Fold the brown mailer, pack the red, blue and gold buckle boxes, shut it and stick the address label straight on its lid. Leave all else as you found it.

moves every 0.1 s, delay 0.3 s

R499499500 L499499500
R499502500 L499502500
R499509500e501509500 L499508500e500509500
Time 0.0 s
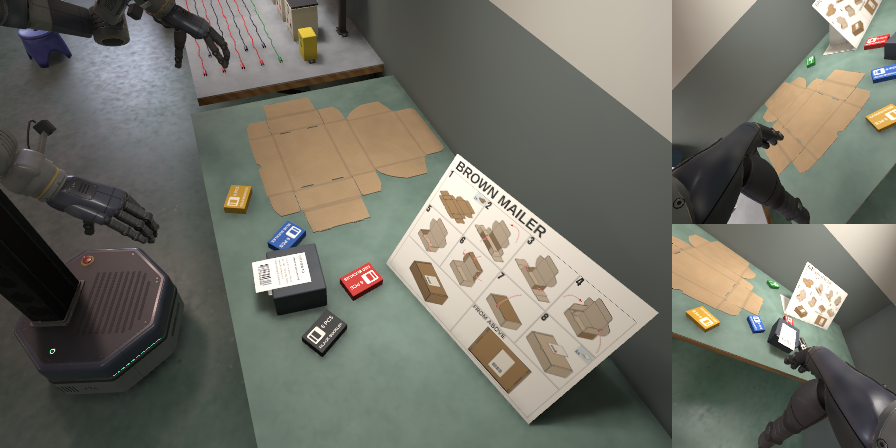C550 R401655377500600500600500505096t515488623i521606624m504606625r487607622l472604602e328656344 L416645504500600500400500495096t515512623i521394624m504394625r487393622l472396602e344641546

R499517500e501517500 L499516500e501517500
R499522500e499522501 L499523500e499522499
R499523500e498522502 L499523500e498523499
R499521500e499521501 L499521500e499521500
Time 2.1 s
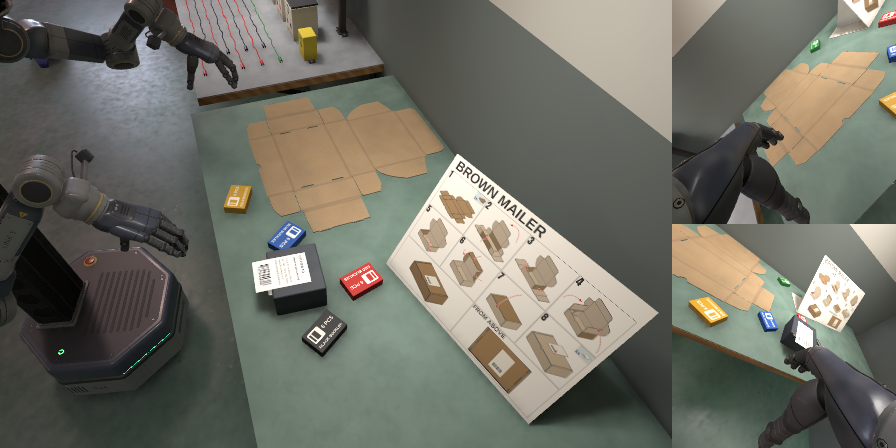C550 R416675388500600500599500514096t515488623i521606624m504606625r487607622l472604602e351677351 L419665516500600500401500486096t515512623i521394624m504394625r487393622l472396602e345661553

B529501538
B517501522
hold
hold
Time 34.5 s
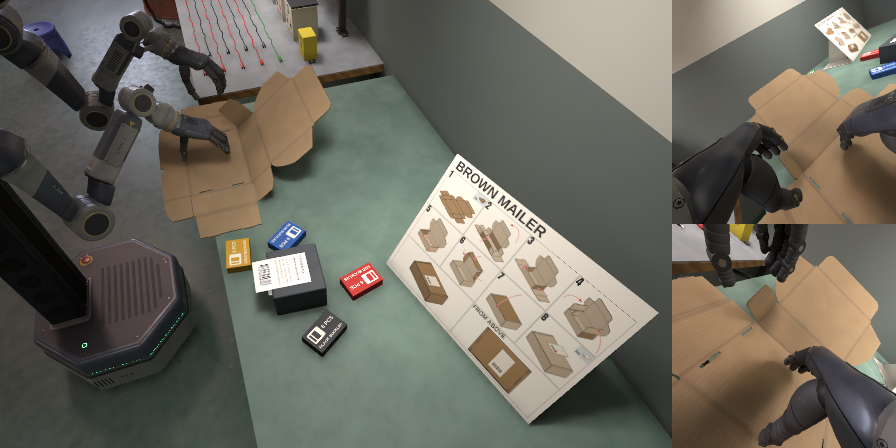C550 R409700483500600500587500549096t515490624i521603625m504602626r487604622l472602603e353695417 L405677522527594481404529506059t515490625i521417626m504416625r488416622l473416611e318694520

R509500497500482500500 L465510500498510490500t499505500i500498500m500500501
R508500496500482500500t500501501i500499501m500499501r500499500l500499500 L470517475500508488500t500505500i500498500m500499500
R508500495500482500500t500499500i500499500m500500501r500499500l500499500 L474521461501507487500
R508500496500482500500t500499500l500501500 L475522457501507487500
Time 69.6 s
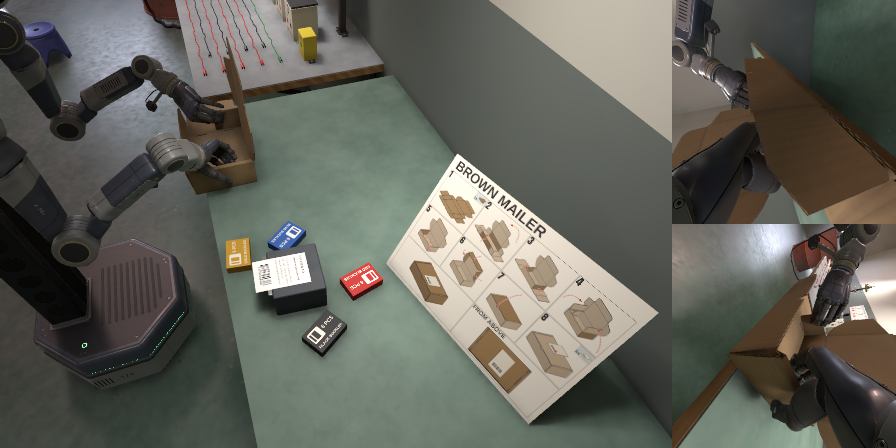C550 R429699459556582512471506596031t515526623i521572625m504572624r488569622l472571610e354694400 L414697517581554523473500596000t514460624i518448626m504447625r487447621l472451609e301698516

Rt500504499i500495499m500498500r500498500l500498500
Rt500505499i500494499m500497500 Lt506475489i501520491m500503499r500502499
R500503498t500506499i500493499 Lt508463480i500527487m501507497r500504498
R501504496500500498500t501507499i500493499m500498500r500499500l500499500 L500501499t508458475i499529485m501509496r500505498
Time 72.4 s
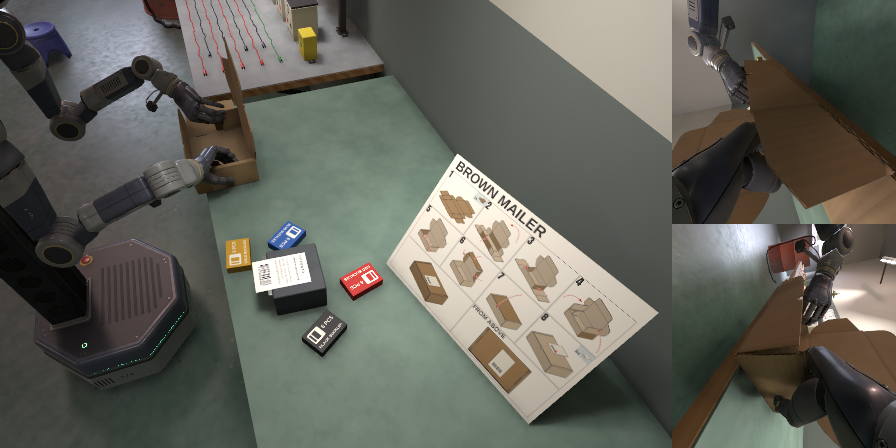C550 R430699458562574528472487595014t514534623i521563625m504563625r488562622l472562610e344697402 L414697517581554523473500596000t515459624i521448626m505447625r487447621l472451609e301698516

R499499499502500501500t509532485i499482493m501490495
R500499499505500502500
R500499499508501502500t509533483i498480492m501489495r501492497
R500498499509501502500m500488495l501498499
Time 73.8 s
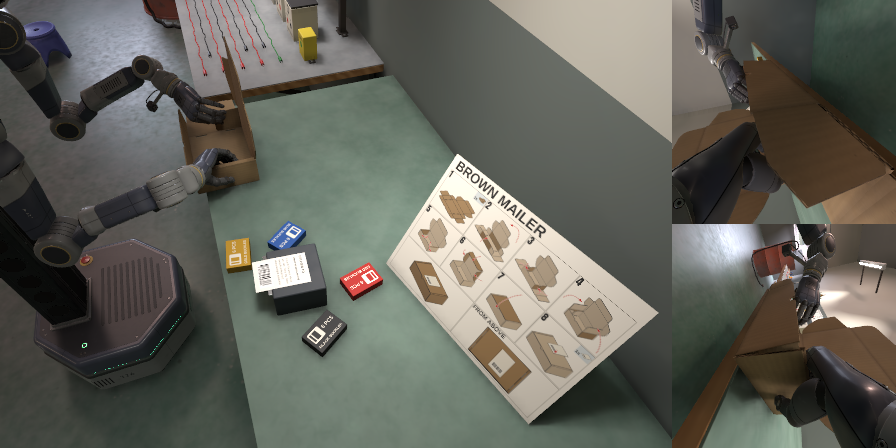C550 R430699458559572536472476593012t513535622i520562625m504563625r487564622l472564610e343697402 L414697517581554523473500596000t515459624i522448626m505447625r487448621l472451609e301698516

Rt500499500i500501500m500501500r500502500l500502500
R500501500500500502500
R501502501495498505500
R502502502491497507500m500499499
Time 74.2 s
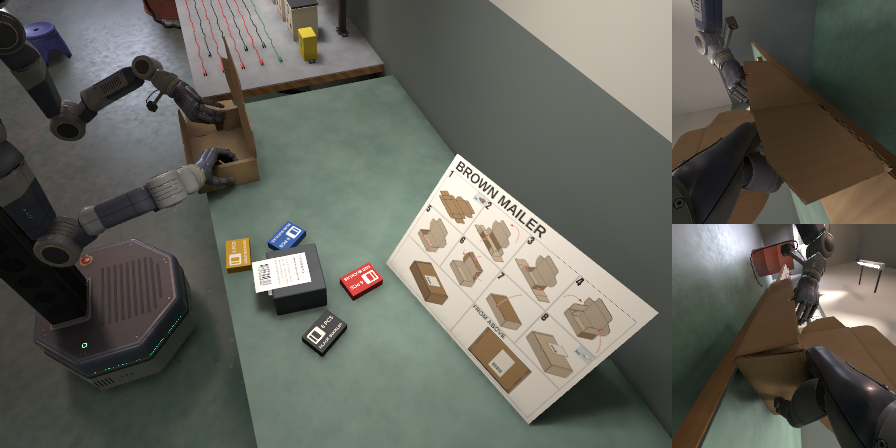C550 R430699458559572537473475593018t512532623i520565625m504566626r487566623l472566610e343697402 L414697517581554523473500596000t515459624i522448626m505447625r487448621l472451609e301698516

R503503503490497508500t501502499i499498499
R503504503490497509500
R503504503490497509500
R503504503489497508500t503500501i501499500r500495499l500497499
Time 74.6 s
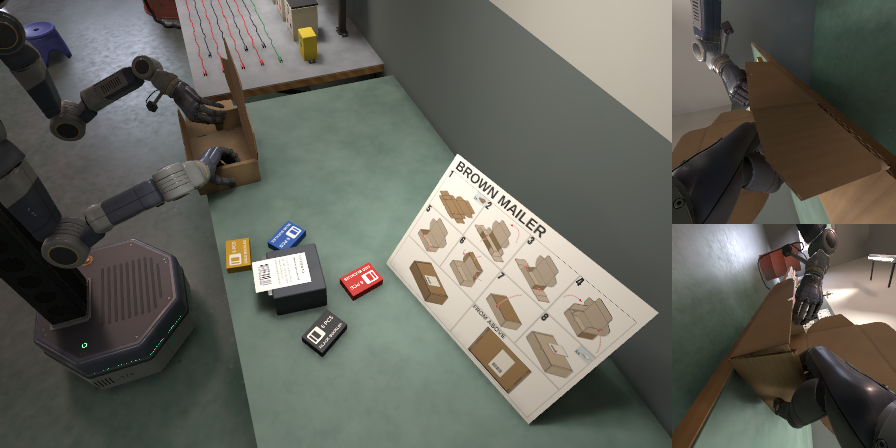C550 R431700458550581530472483594019t513531623i520565625m504566625r488566623l472566610e351695400 L414697517581554523473500596000t515459624i522448626m505447625r487447621l472451609e301698516

R503504504489497508500t503507499i501496499m500498499
R503504503492497507500t503519494i501490497m500495498
R502502500499498505500t504533486i500483495m500491497r500494498
R500501499504499503500t505537480i499480492m500490496r500493497
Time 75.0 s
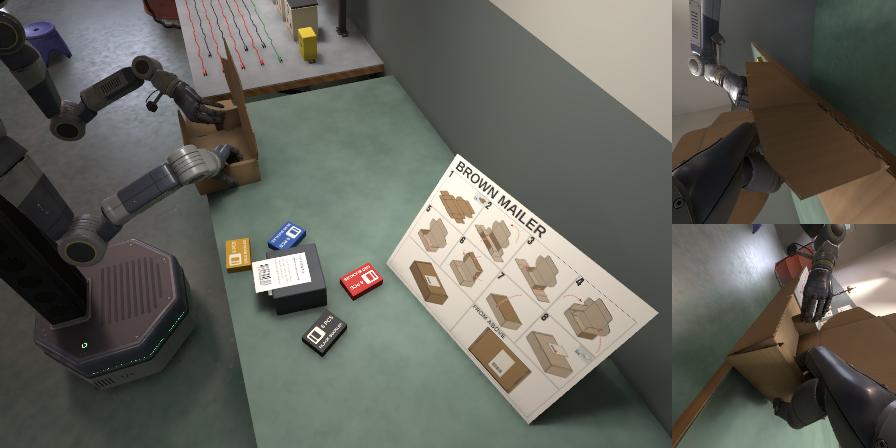C550 R432702459538591518469494595020t514530623i520565625m504565625r488563622l472564609e363690398 L414697517581554523473500596000t515459624i522448626m505447625r487447621l472451609e301698516

R500500498506500502500t505530484r501492497 Lt507459475i496530483r501505498
R500499498505501501500t505529484i499481492m500490496r501492497l500497500
Rm500489496l501498500
Rt505528485l501497500
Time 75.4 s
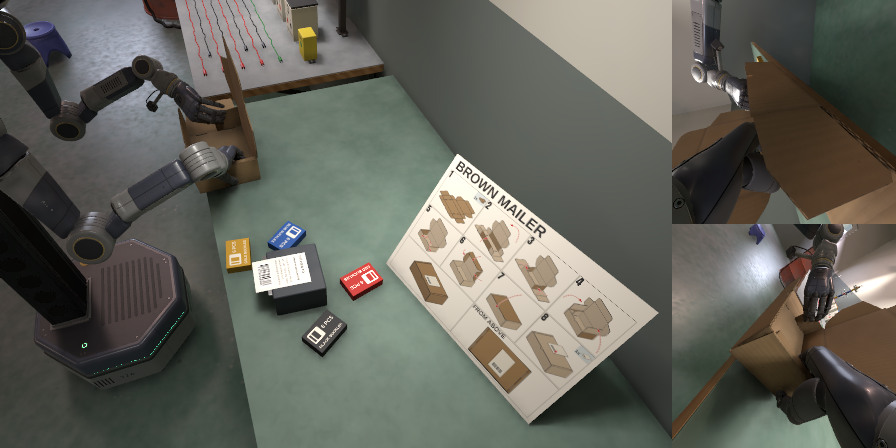C550 R433703459532592521467490594003t514542620i519559623m504561623r487561622l472564609e365689398 L414697517581554523473500596000t516459624i522448626m505448625r487448621l472451609e301698516

Rl501497499
Rt506530483i502481492
hold
hold
R499499500501500494500
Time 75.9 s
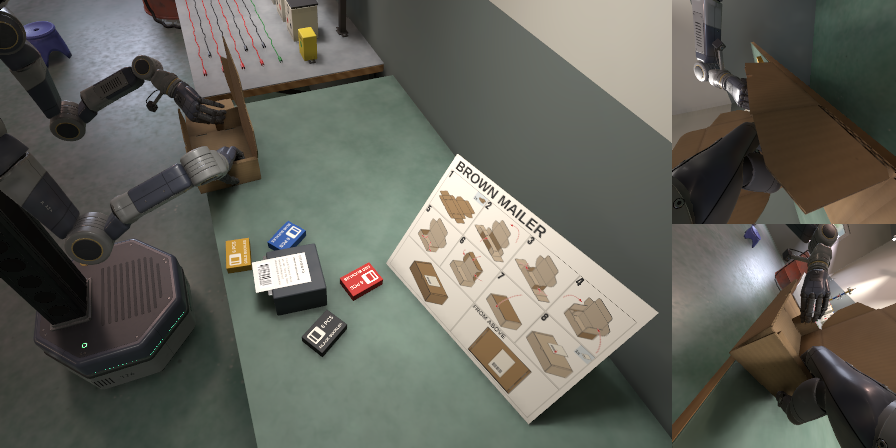C550 R433703459532592522467489594003t513541621i517558624m503560624r487561622l472563609e365689398 L414697517581554523473500596000t516459624i521448626m505447625r487448621l472451609e301698516

R499500501501500488500
R498500501501501486500
R499500501501501486500
R499501502501500486500t505530484m501489495r501492497 Li496531482
R499502501500500486500
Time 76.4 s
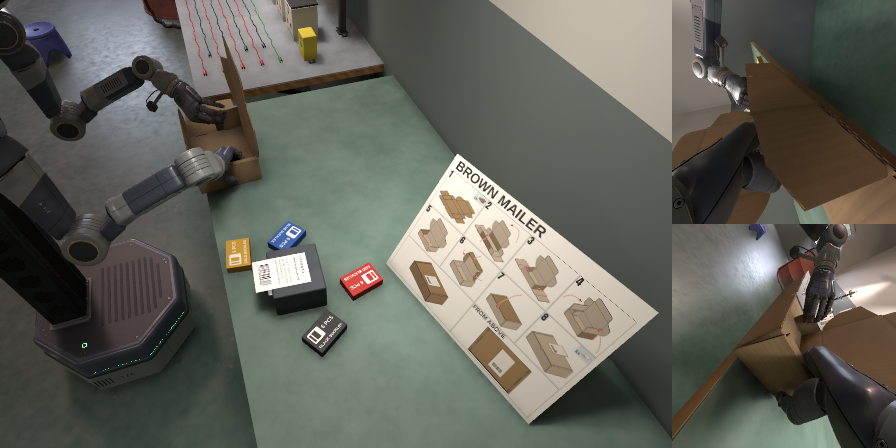C550 R434703459544587523466493594003t513541621i517558624m503560624r487560621l472562609e360692399 L414697517581554523473500596000t516459624i521448626m505447625r487448621l472451609e301698516

R499503501500501489500
R499506501501501492500
R500511501501500494500
R500515500
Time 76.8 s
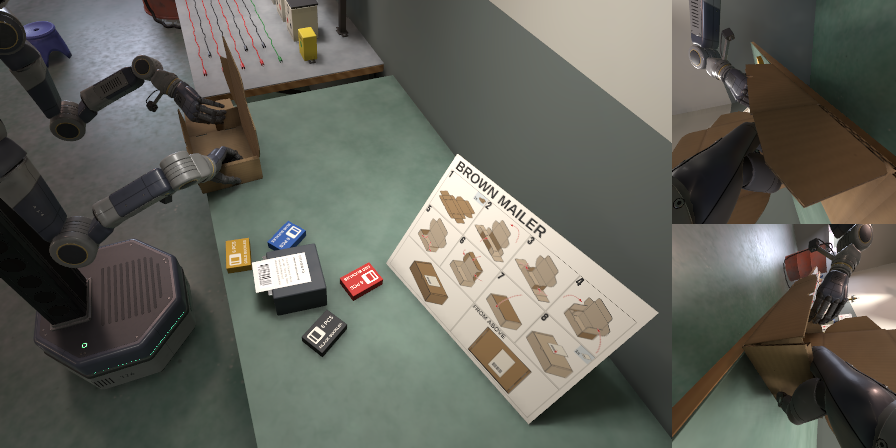C550 R434703459559577522466499594003t512540621i517558623m503559624r488559621l473561608e352695400 L414697517581554523473500596000t516459624i522448626m505448624r487448621l472451609e301698516

R500515500t508534481m501492496r500495498
hold
hold
R500517500
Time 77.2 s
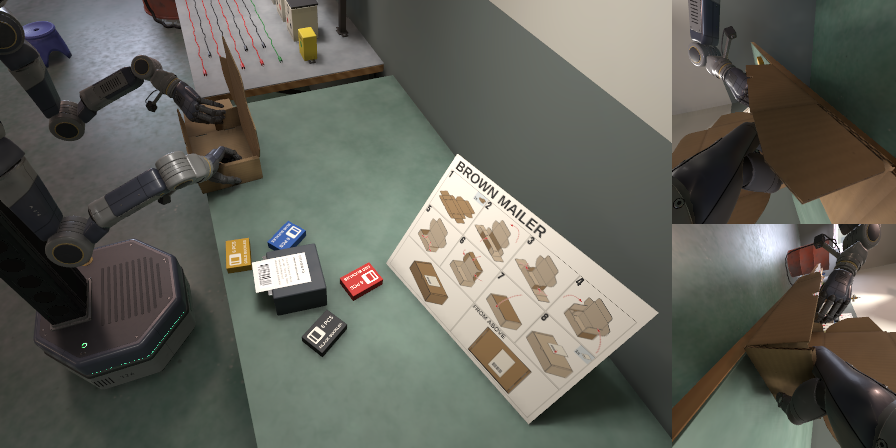C550 R434703459561577521467500594003t512540621i517557623m503559624r488559621l473561608e351695400 L414697518581554523473500596000t516459624i522448626m505448624r487448621l472451609e301698516

R501519500
hold
hold
hold
R501521500
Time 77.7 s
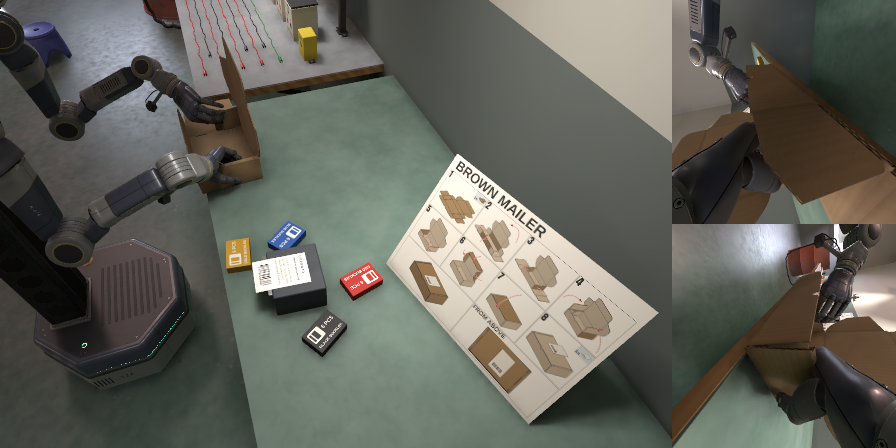C550 R434703459561577521467501594003t512540621i517558623m504559624r487559621l473561608e351695400 L413697518581554523473500596000t516459624i522448626m505448625r487448621l472451609e301698516

R501523500
hold
hold
R500512499t504518492i502490496m501495498r500497499 Lt503478491i498517493m500503499r501503499
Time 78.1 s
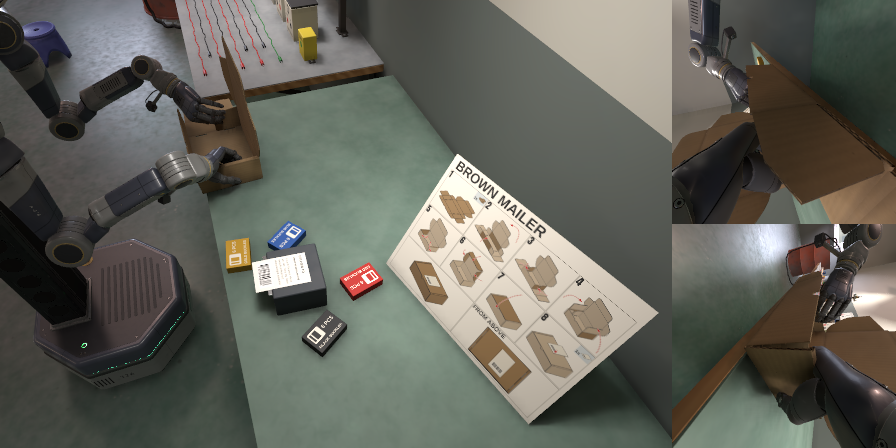C550 R434704459561576521467500594003t512540621i517558623m504559624r487559621l473561608e351695400 L413697517581554523473500596000t516459624i522448626m505448624r487448621l472451609e301698516

R500503498t501500500i500499500m500499500r500499500 Lt499500500i500501500m500501500r500501500
R500501498t500498500i500501500m500501500r500501500l500502500 Lt500502500i501499500m500499500r500498500l500498500
R499500498502499497500t500500499l500501500 L500496500t501500500i502500500r500500499l500499500
R496492497500499503500t500500499i499501500m500502500r500502500l500502500 L495478501t501499499i501498500m500498499r500498500l500498500
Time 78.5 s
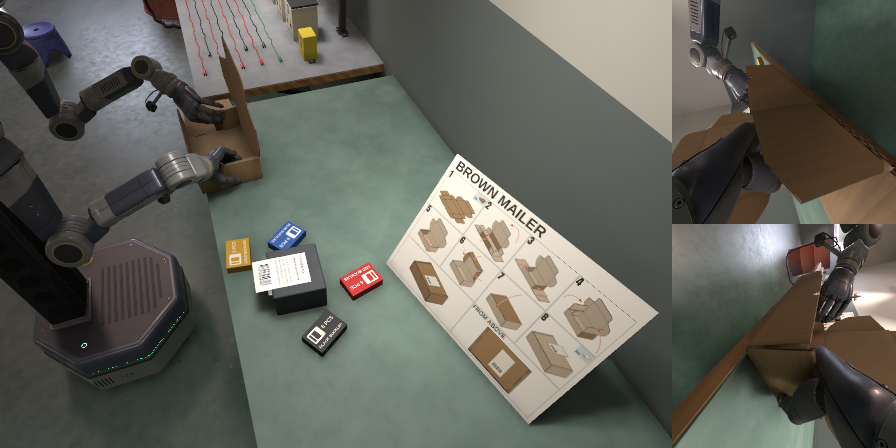C550 R434703459560577521467501594004t511540621i517558624m504559624r487560621l473561608e352695400 L413697517581554523473500596000t515460624i519447626m505447625r487448621l472451609e301698516

R493483497498500509500m500501500 L491461501500499500500m500499500r500499500
R491478497496500512500t501489501i500511500m500508500r500510500l500510501 L492465498497496503500t500507499i500488500m500490501r500491500l499484501
R491477497495500514500t502488502i502510501m500506500r500507500l500507501e531485492 L496478493494492506500t500503499i500490499m500495501r500494500l501493500
R492477497495500514500t503485502i503512501m500509500r500509500l500510500 L500489491492490508500t500510499i500485497m500488500r500488500l500489500
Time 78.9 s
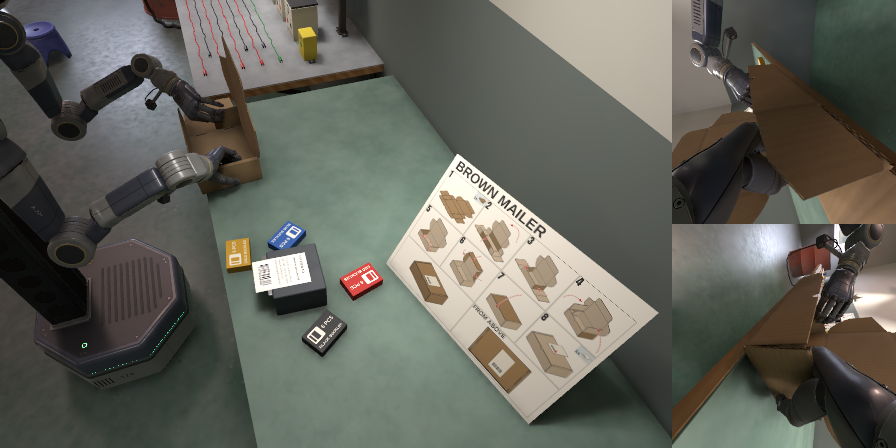C550 R433701458557580520466500594009t512537621i516560624m504561625r487561622l473562608e355694399 L413691517581555523473500596001t515463625i521448626m505446624r487446621l472450609e303698518

R493478497495500514500t502492502i503504501l500505500 L502495491491489509500t500503500i500496499m500496500r500495501l501496499
R492478498495500514500t501495501i503503500m500506500r500505500l500506500 L502499492491488510500t500509500i500491500m500489500r500490501l500488500
R494479496496501514500t500496501i502503501m501505501r500505500l500505500 L502499491491488509500t500505501i500496501l500491500
R502485492499505515500 L502500490491489509500t500513500i500488500m500486500r500488500l500485500
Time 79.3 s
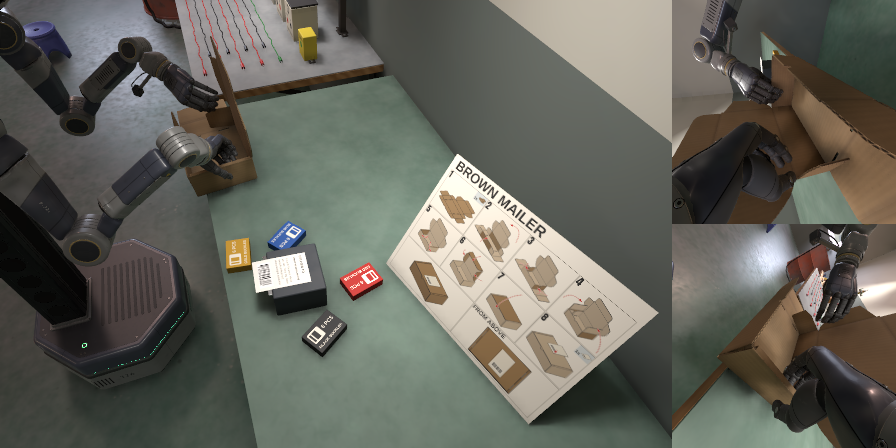C550 R429691457539591514466500594033t514523623i518572625m503570625r487570622l472572609e369687397 L411683515572565526461506592019t515470624i521435624m505436625r487436621l472438610e309696521

R511491487502510514500t500496500i501504500m500503500r500504500l500504500 L503501490491489510500t500504500i500497500m500496500r500496500l500495499
R515493485503511514500m500502500 L503501490491488510500t500510500i500491500m500491500r500491500l500490499
R516493485503511514500t501498500i500502500m500502500l500502500 L503501490491488510500t500503500i500497500m500497500r500497500l500497500
R516493485503512514500t501498500i500503500m500503500r501502500l500502500 L503501491490488509500t500511500i500489500m500489500r500489500l500489500
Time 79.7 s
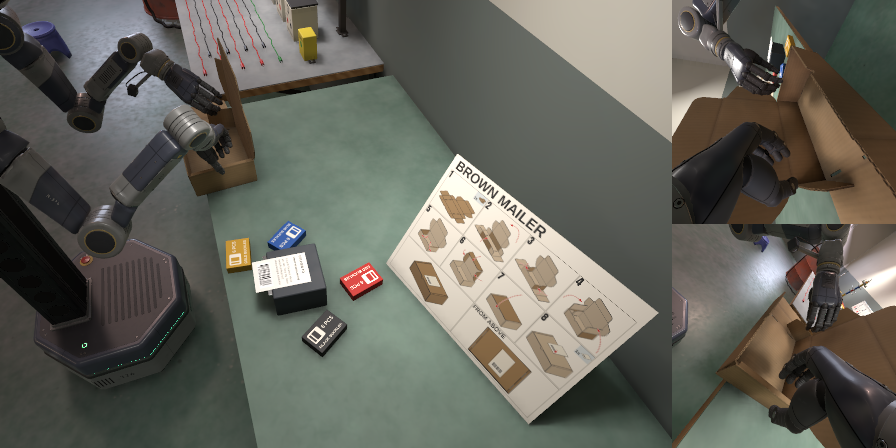C550 R428684454518598509471496596042t514518625i521575626m504575626r487576622l472578609e378680397 L412683511556578528444510582040t515480624i521426625m504424625r487425622l472424610e316695523

R515494485504512513500t500496500i500504500m500504500r501504500l500503500 L503501491490488509500t500503500i500497500m500498500r500498500l500498500
R515494484504511513500t500497500r500503500l500503500 L503501491491489510500t500509500i500491500m500493500r500492500l501494500
R515494484503511514500t500497500i500503500m500503500r500503500l500503500 L503501491491489510500t500503500i500497500m500499500r501498500l500498500
R515494485503511514500t500498500r500502500l500503500 L503501491491488509500t500508500i500492500m500494500r501493500l501495499
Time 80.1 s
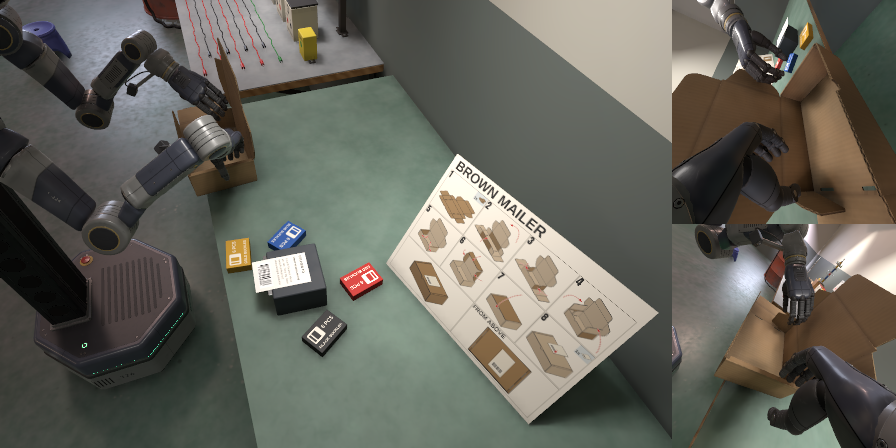C550 R435681447498599513491487599048t515515624i521579625m504579625r488579622l472581609e382676396 L413684506538589525428512569056t515488624i521418625m504416625r487417622l472415609e323692523

R515493485503511513500t500496500i500503500m500503500r500504500l500504500 L502502491491488509500t500503500i500497500m500498500r500497500l500498499
R515493485503511513500r500503500l500502500 L502502492491489509500t500506500i500494500m500494500r500494500l500493497
R515494485503512513500t500497500i500503500m500503500r500503500l500502500 L502503493491489510500i500497500m500497500
R515495486503512513500 L502504494491488510500t500505500i500495500m500495500r500495500l499493498
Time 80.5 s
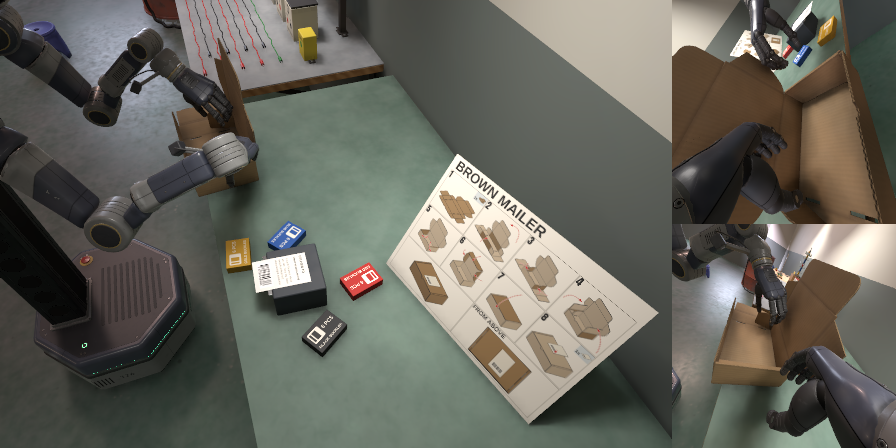C550 R441678440480596520511482598055t515512624i521582625m504582625r488582622l472585609e387671394 L414685502520596517416508553068t515494624i521411625m504412625r488411622l473413610e330689522

R516495490503511513500 L502507495491489509500t500504500m500496500l499493498
R523494501502507509500 L501519495494493506500t500504500i500497500r500497499l499494497
R529494515501504505500 L501532495497496503500t500502500l499495498
R519497532 L500536497r500499500l499497499
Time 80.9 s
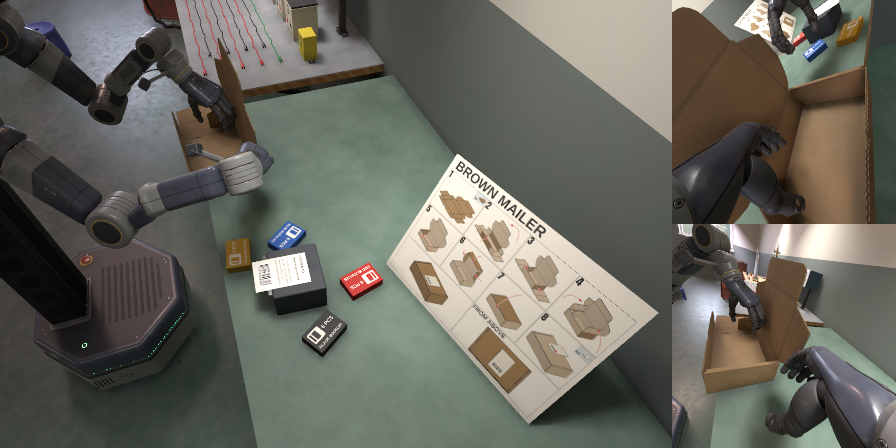C550 R448676434465589530532482593061t515509624i521585625m504585625r488586622l472588609e391665393 L415687498503600505407501537078t515500624i521406625m504407625r488406622l473408608e334687520

R504501540 L499533499
R497502527 L499526501
R496500508 L499517501
R489500496 L498512500
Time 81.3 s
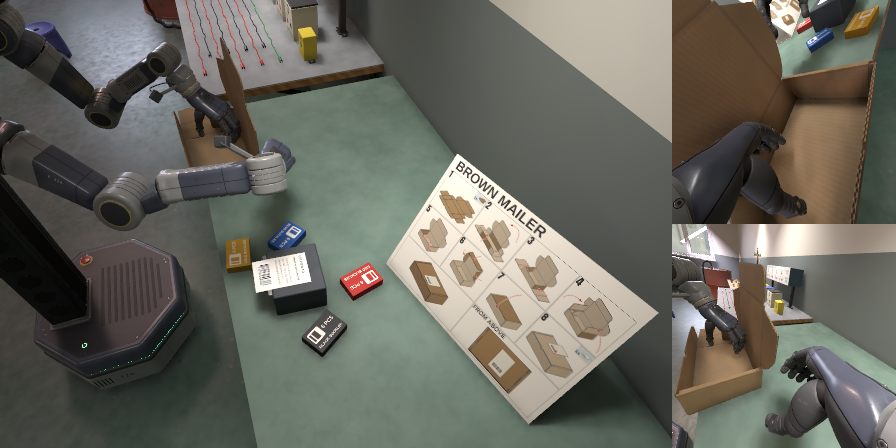C550 R457674443460585534539483591062t515509624i521585625m504585625r488586622l472588609e397657399 L416701496498600501405498531083t515502624i521404625m504404625r488404622l472403606e328691518

R481503492e487520490 Lm499498501
R478504492 L498511501
R476504494
R476506499 Li499499500m499497502
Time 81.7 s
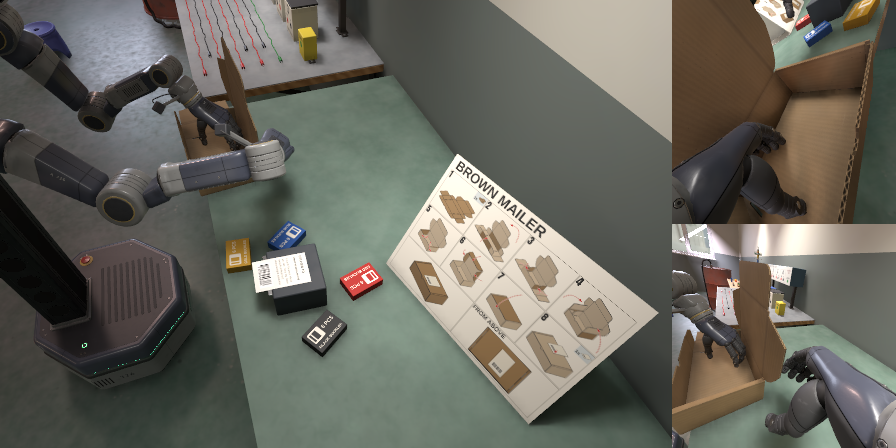C550 R453675446460586533539483590062t515509624i521585625m504585625r488586622l472588609e394662398 L416705496501600501405501531083t515503624i521404626m504406624r488404622l472404606e326691518

R476506504 Lt501499500m499496502l499498499
R478503511
R482500517i501499500 Lm499495502l499497499
R486497522 L497511501t501498501i501500500
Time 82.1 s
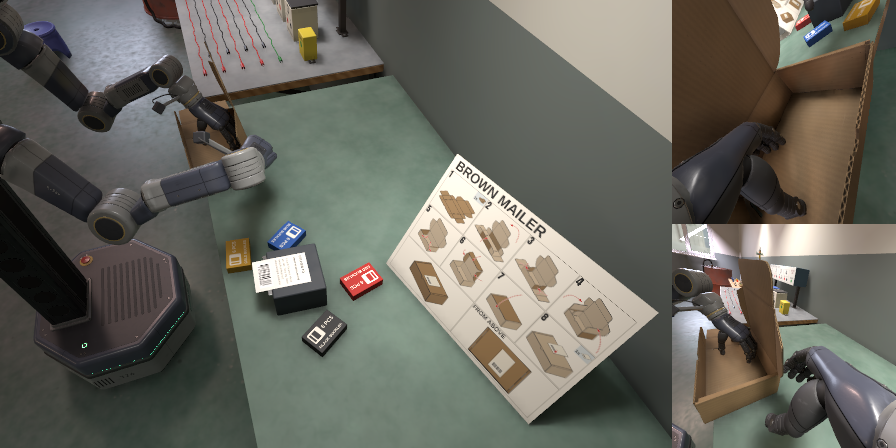C550 R444677444461586534540482590062t515509624i520586625m504585625r488586622l472588609e386672396 L416705496501600501405501531083t514503624i521405626m504406624r488404622l473404607e326691518

R490495523 Lm499494502l499496498
R494496516 Lt501498501m499494502
R498497505i502502501 Lm499493502
R501494485 Lt502498500l498497499
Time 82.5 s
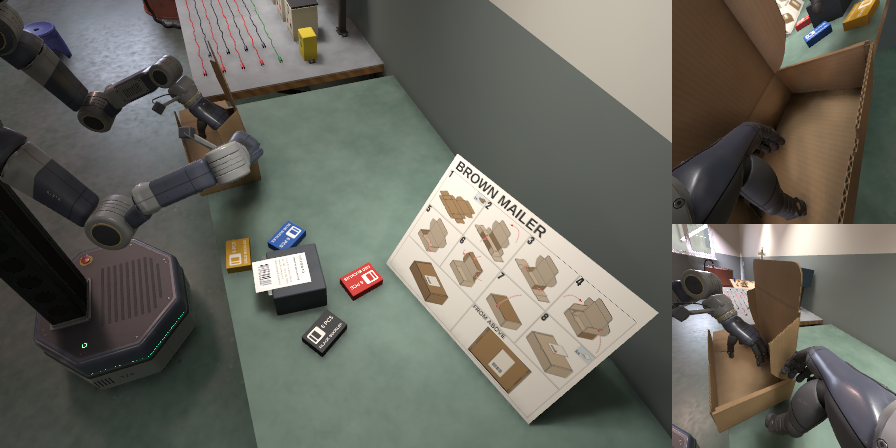C550 R437676451461586534540483590061t515508624i520584625m504585625r488586622l472588609e383676399 L416704496501600500405501531083t514503624i521404626m504406625r488404622l473404607e326692518

R500489468i501503500 Ll498497499
R489492463e493500473 Lm499493502
R476498466499500500500t500498500i500503500m500502500r500501500l500501500e483507465 Lm499492502l498498499
R468501480495499496500i500501500e478510470
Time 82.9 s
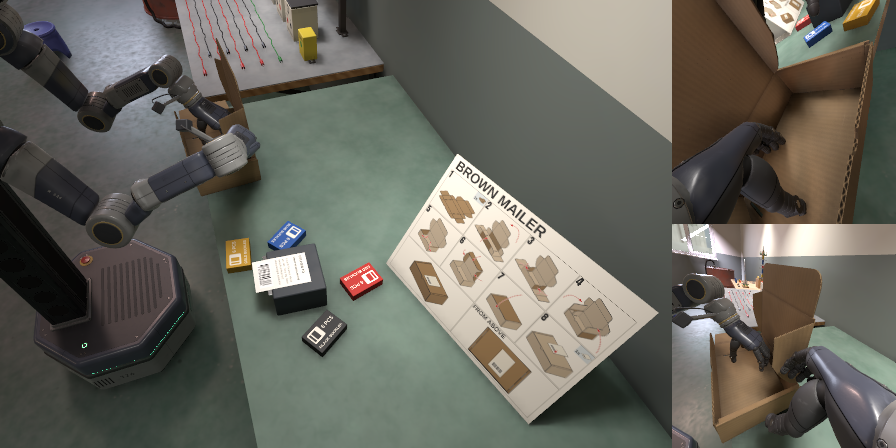C550 R436674448460585534539483590061t515508624i522585626m504585625r488586622l472588609e384675397 L416704496501600500405501532083t515502625i521404626m504405625r488404622l473403606e326692518

R465502495491499492500t500497500i499501500m500503500r500503500l500502500e478509476 Lm499492501
R463503505489498491500e480507480 Ll499500500
R464503508490498492500m500501500e483504483 Lm499491501
R478502506494499495500e490502490
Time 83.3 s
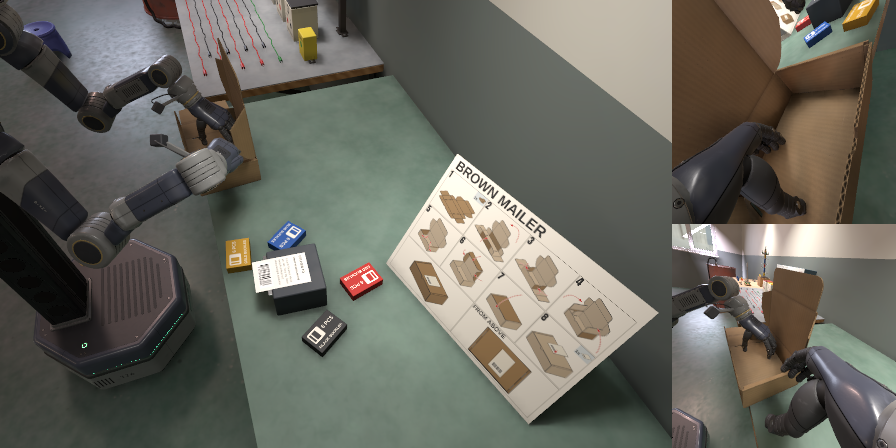C550 R425673436465589529538485591065t515507624i522587626m504587625r488587622l472589609e375678384 L416704496502600500405502532083t515502624i521404626m504405626r488404622l472403606e325692518

hold
hold
Lm498491501
Lm498490501l500501500
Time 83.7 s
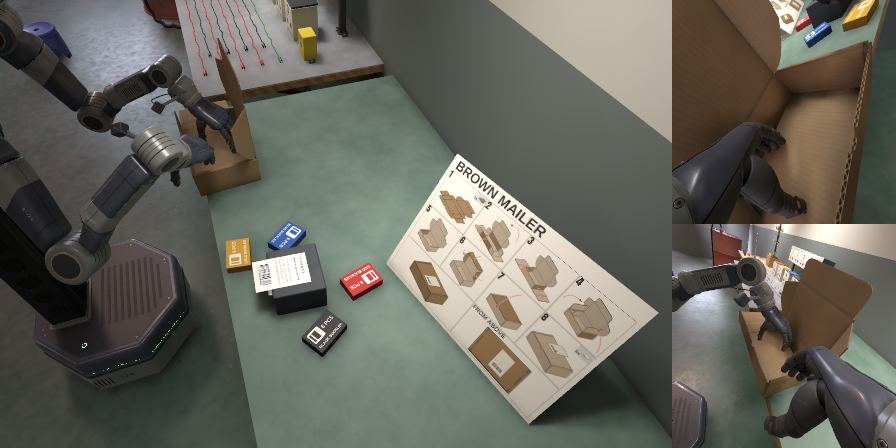C550 R413674438474595517535493593067t515505624i521588626m504588625r488589622l472589609e370680379 L416704496502600500405502532083t515502624i521404626m504405625r488404622l472403606e326692518

Lm498490500
Lt502499500l500501501
R502501501 Ll501501501
Lm498489501
Lm498489501l500499500
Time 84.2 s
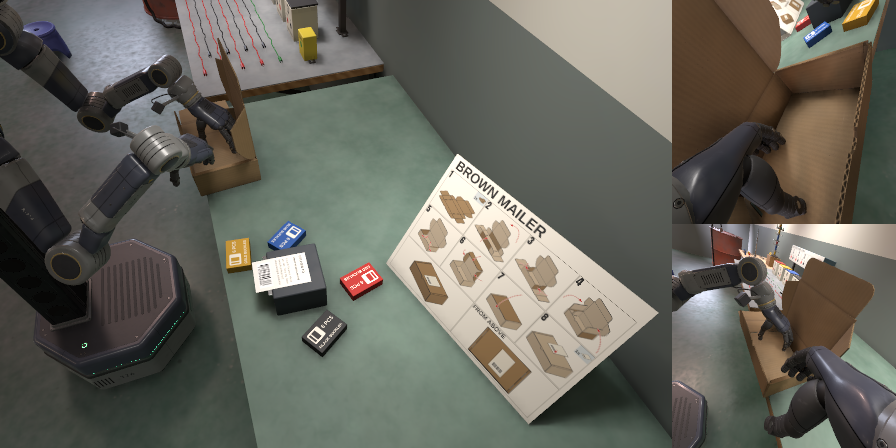C550 R413674438473595518535493593067t515505624i521588626m504588625r488589622l472589609e370680379 L416704496502600500405502532083t515502624i521404626m504405625r488404622l472404606e326692518

hold
hold
R495503523496494494500t500499500i500501500m500501500r500501500l500502499e506494497
R490507545493489489500i500502500l500503499e513491503 Lm498488501
R490509551493488488500t500499500r500501500e517493512
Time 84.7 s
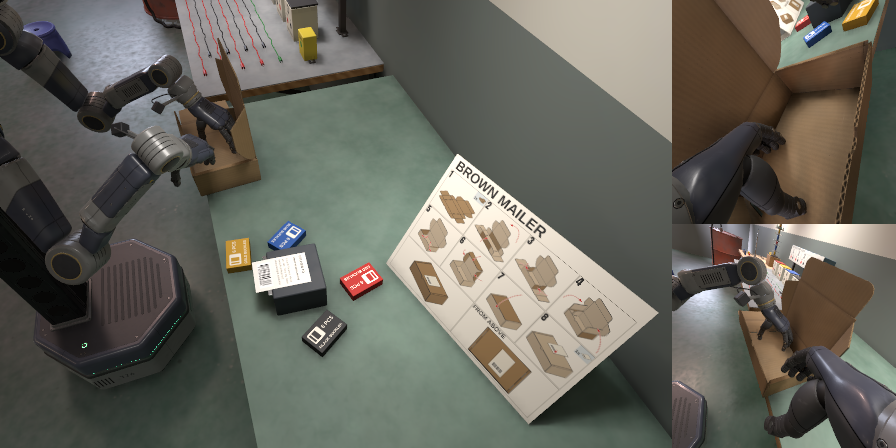C550 R413674438473595518535493593067t515505624i521588626m504588625r488589622l472589609e370680379 L416704496502600500405501532083t515502624i521404626m504405625r488404622l472404607e326692518

R494511550494488488500t500498500i500502500m500502500r500502500e519493518 L498509501t502503501i500497500m498484500r500496500l500496498
R507516545495488489500 L496495499t502506500i500495500m498481499r500495500l500495497
R519523539496488491500l500501500 L493480500499499503500t501501500i500501500m498486500r500500499l500499499
R521533529497491493500 L489469506495494501500t499491501i499505501m501506500r500503500
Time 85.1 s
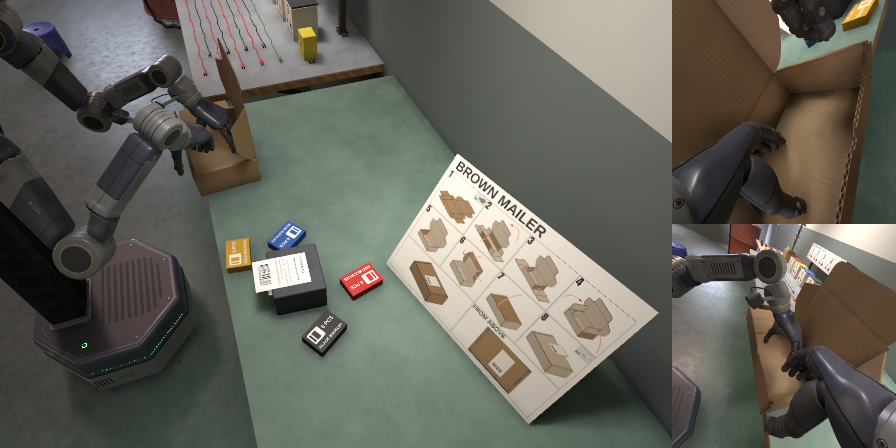C550 R410678456486599505519497598070t515505624i521589626m504589625r488590622l472591608e378676384 L416704496502600500405501532083t515502624i521404626m504404625r488404622l472404607e326692518

R516540519499494494500 L481468515492488500500t499476502i499512502m502518501r500506500l499502501
R509542509500497496500 L478471519490486500500t498497500i500503500m502510500r500505500l499501501
R504540502 L479473520489487500500t499503499i500501499m501511500r500505500l499503501
R501531499 L482476520491487498500t499507498i500497498m500504499r500505500
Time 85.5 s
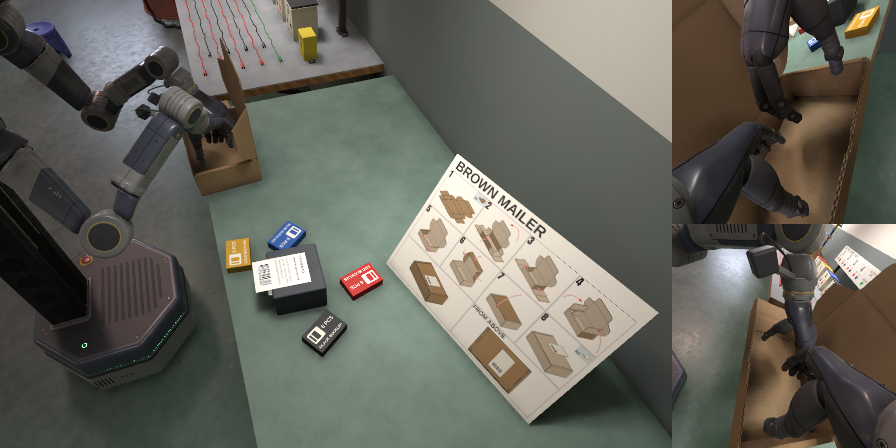C550 R419690471498600498504502600072t515503625i521590626m504591625r488591622l472591608e382675391 L412696498500600495403501525085t516500625i521404626m503395626r488403622l473406607e326691518

R500521499500500500500 L486480521494487495500i500501499m500504500r500504500l500502501
R500512498 L489484521498488491500t500498500i500503500m500505500r500503500
Ri500501500e500500498 L492487521502488488500t500496500i500505500m500505500r500502500l500502501
Ri500501500m500501501 L494488521503489488500i500504500m500505500r500502500
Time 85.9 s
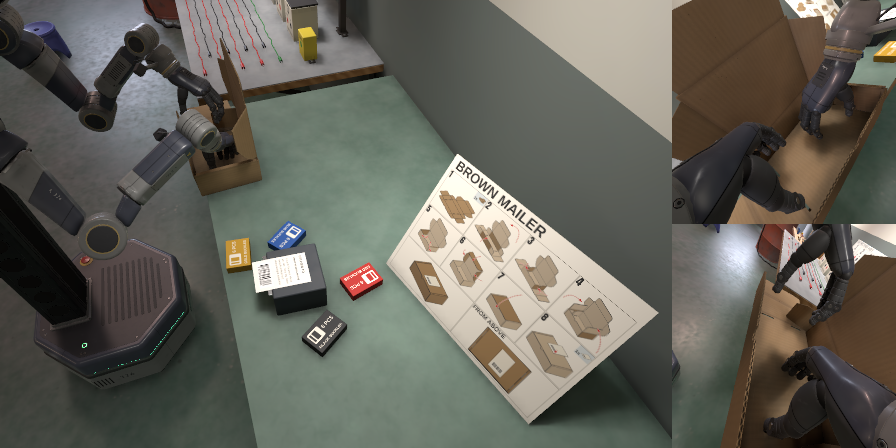C550 R421704473501600499502501600072t515503625i521590625m504590625r488591622l472591608e377680392 L404684506505598481400506504075t515497625i521407625m504407625r488409622l472409608e323693519

L494489521503489488500t500490500i500505500m500501500r500502500l500502500
L494489521503488487500t500499500i500502500m500502500
R499511499 L496489521503489487500t500493500i500505500m500503500r500501500l500501500
Ri500502500m499502501 L506491521503491490500t500502500i501500500m500502500r500501500
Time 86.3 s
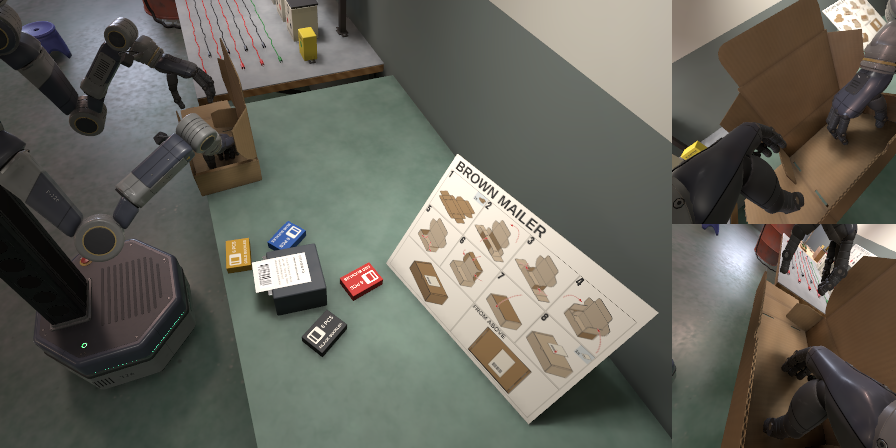C550 R421704472501600500502500600072t515503624i521590625m504590625r488591622l472591608e377679391 L401678516526596486404524487066t515494625i521412625m504412625r488412622l473411609e314696517

L517494520502494493500
Rt501500500 L521498515501497496500i500498500
Rm499503502 L519500510
L518500507
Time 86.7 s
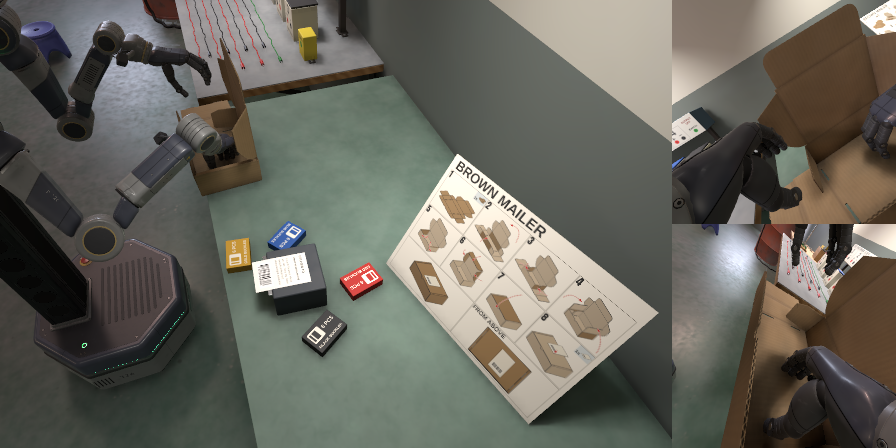C550 R421704472501600500502500600072t515503624i521590625m504590625r488591622l472591608e377679391 L402673525543590495412541474059t515489625i521416625m504415625r488414622l473412609e309697515

Ri500503500 L518500506
Rm499504502 L519501505
L518502504
L511502501
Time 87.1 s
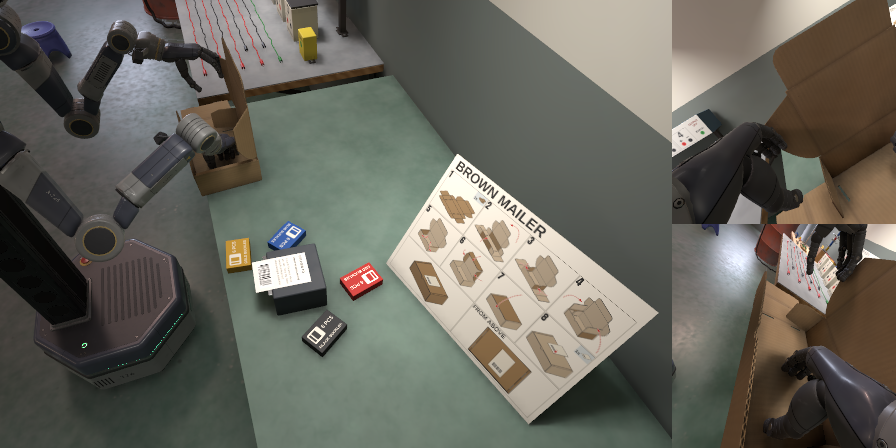C550 R421704473501600500502500600072t515503624i521590625m504590625r488591622l472591608e377680391 L411673530545589496414543473062t515491625i521415625m504415625r488414622l473412609e315696517

Ri499504500 L501501498
Rm499505502 L485500493
Rt501501500 L471499489
Ri500503500m499506502 L464499487
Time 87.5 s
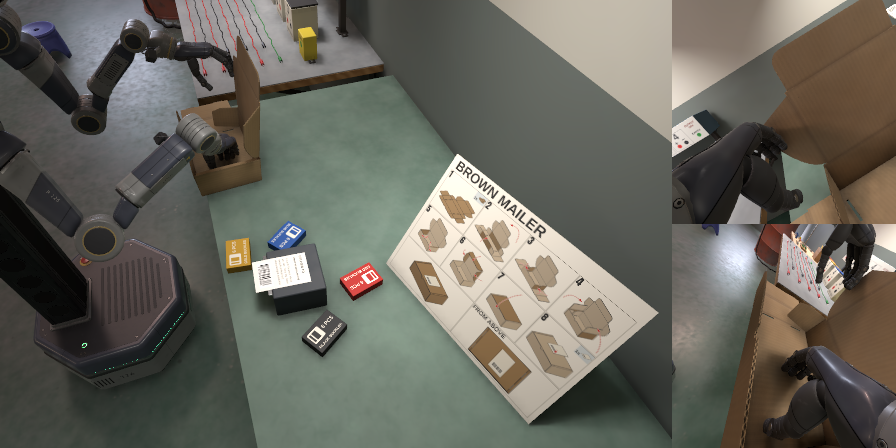C550 R421704473501600500502500600072t515502624i521590625m504589625r488591622l472591608e377680391 L417673532545589496414543472061t515491625i521416625m504415625r488414622l473412609e317695518

L466500489499500501500
Ri501498500 L478505494493501505500
Rm499506502 L491510499487503508500
Ri500497500m499506502 L498512500484504509500
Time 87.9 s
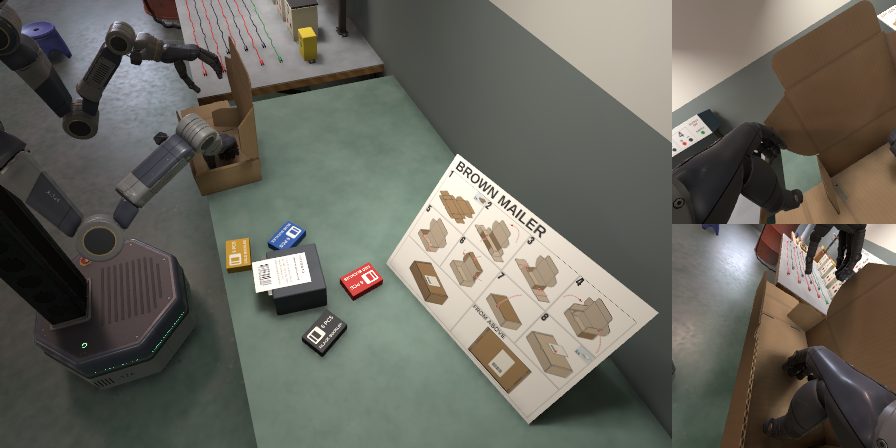C550 R421705473501600500502500600074t515502624i520594625m504590625r488591622l472591608e377680391 L404673527546589496414543472062t515491625i521414625m504414625r488414622l473412609e307698514

Rm499507502 L499513500484504509500
Ri500498500 L498513500484504509500
Ri500498500 L498513500484503509500
Ri500498500m498508502 L499513501485503509500
